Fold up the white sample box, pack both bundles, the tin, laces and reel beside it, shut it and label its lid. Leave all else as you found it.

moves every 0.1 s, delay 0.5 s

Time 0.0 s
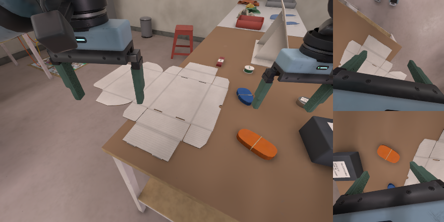C544 R569562316501600500401501510110e619539267 L473546307500600499401500510110e406526295 E506544

hold
R500497500 L500497500
R500490500e499491499 L500490499e500491498
R500482499e499482497 L500482499e500482496
R500476499501500500500e498477497 L500476499501500500500e500477496
R500473500e497476498 L500474500e501475496
R500473501e497476499 L500473501e501475496
R500479500e497480499 L500479500e501480497
R500482500e498481498 L500482500e500482497
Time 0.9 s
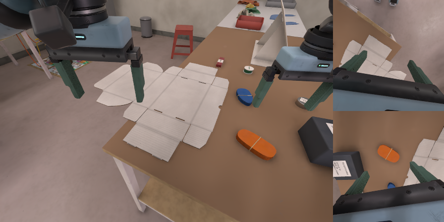C544 R570561317501600500401501510110e619538267 L473546308500600500401500510110e406525295 E506544

R500480500e498479498 L500480500e500479497
R500480500e498478498 L500480501e500479497
R500485500e499480497 L500485501e499481497
R500493501499500500500e500489498 L500493501499500500500e498489498
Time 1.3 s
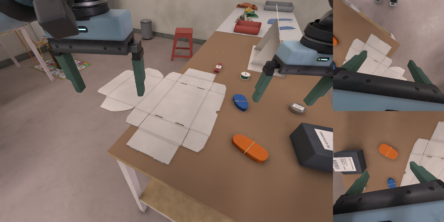C544 R570559319501600500401501510110e618538269 L473544310500600500401500510110e407524296 E506544

R500499501
L500501500
hold
hold
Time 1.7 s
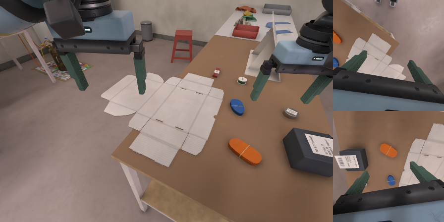C544 R570561322501600500401501510110e617539271 L474546313500600500401500510110e407525298 E506544

hold
E491501
E469502
E437505
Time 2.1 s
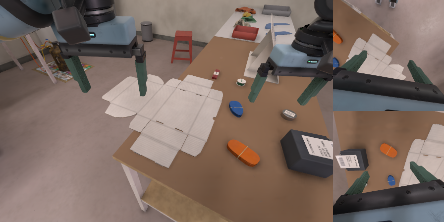C544 R570562322501600499401501510110e617539271 L474547313500600499401500510110e407526298 E506544

E403507
E376509
E360510
E357510
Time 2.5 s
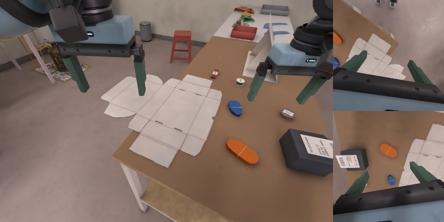C544 R566562325501600499400501506110e615539276 L470547312500600499400500506110e404525294 E503544

E367510
E388508
E421506
hold
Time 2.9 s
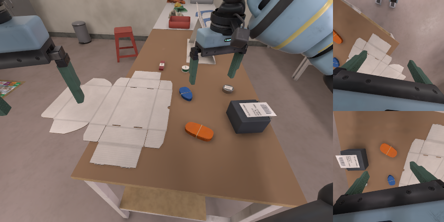C546 R516561345501600500408501460110e582538323 L436546290500600499408500460110e386525244 E476546

hold
hold
hold
hold
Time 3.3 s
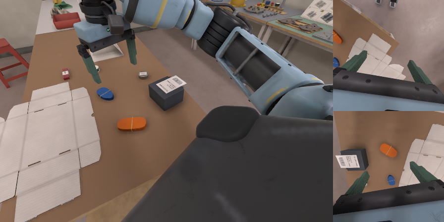C548 R457560338501600500440501420110e525537352 L415545251500600499440500420110e394524186 E447548

hold
hold
E504501
E524506
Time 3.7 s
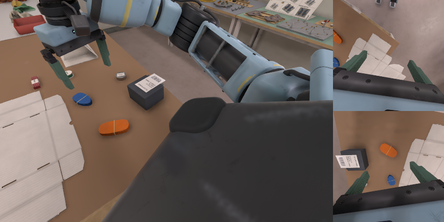C548 R450560335501600500445501416110e517537353 L414545245500600499445500416110e397524179 E443549

E555513
E590520
E616526
E630529
E627529
E609525
E578518
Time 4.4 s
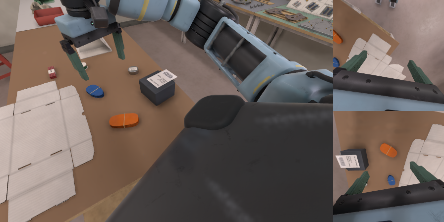C552 R477559345501600500426501432110e547536346 L420544267500600499426500432110e388523207 E457552

hold
hold
hold
hold
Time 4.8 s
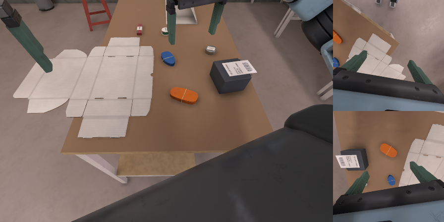C558 R532557345501600500404501474110e594534314 L445542302500600499404500474110e389521263 E484558

hold
hold
hold
R500518523507499501470e505495497
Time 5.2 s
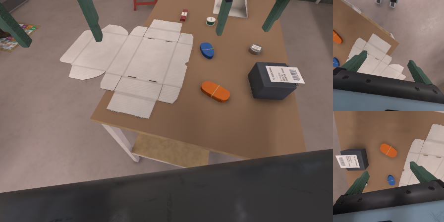C560 R548557339501600500401501488110e605534299 L456541310500600499401500488110e394520280 E493560

R499536546514499502500e505497497
R500543555516499503500e501508500
R500543556516498503500
R500543556517498503500
R499542555518498503500
R499543555518498503500
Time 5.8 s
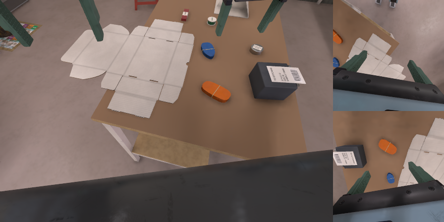C560 R548564349500600509401501488089e607533299 L456542310500600499401500488110e395520280 E493560

R500540552516499502500
R500526533510499501500
hold
hold
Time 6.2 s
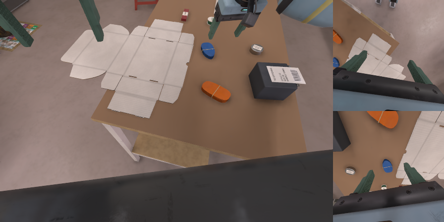C560 R548585375494593535401500484080e604542300 L456542310500600499401500488110e395520280 E493560

hold
R503515507501501500500
R505529513501502500500
R504534515
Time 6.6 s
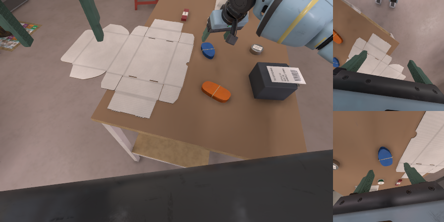C560 R548594387492589545402500483080e600549301 L456542310500600499401500488110e395520280 E493560

R502530515
R501527513
R499523512
R498518510
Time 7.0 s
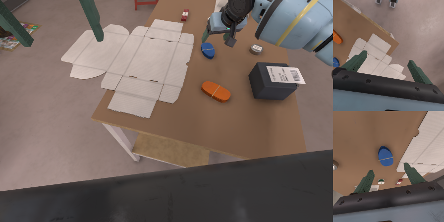C560 R550602390493588547401500484080e599552301 L456542310500600499401500488110e394520280 E493560

R499514507
R500508504
hold
hold
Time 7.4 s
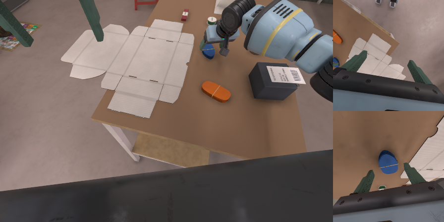C560 R550612395493588547401500484080e592557303 L456542310500600499401500488110e394520280 E493560

hold
R500500500500501500460
R500500500500501500460
R500500500500500500460
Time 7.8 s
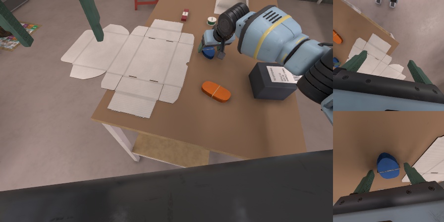C560 R549616397493588547401500484080e589558304 L456542310500600499401500488110e394520280 E493560

R500500500500500500460
R500500500500500501460
R500500500500500500490
R500485500500500500490e504490501
R500458500500500500490e508478503
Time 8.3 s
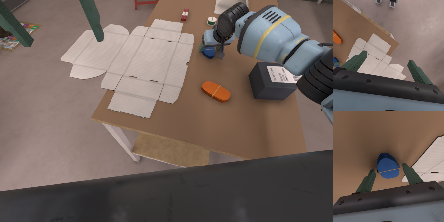C560 R549616397493588547401500485059e589558304 L456542310500600499401500488110e395520280 E493560

R501440495500500500490e514472501
R502439484e521474497
R504450471e530479491
R506469457
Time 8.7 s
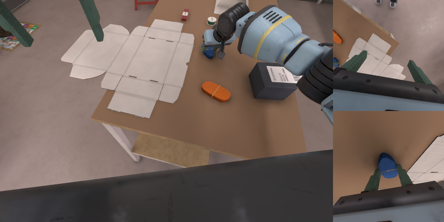C560 R549615397493588547401500485045e590557304 L456542310500600499401500488110e394520280 E493560

R507483447500501500500
R508490440
R509493436499501500500
R509495435499501500500e537496471
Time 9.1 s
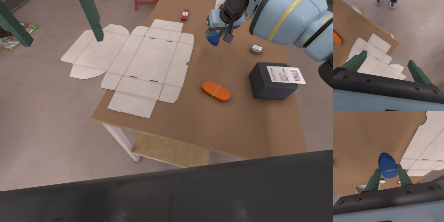C560 R550591393493588547401500485044e599546302 L456541310500600499401500488110e395520280 E493560

R509496434499502500500e533494471
R509496434e528495472
R507496442e523496475
R504498466
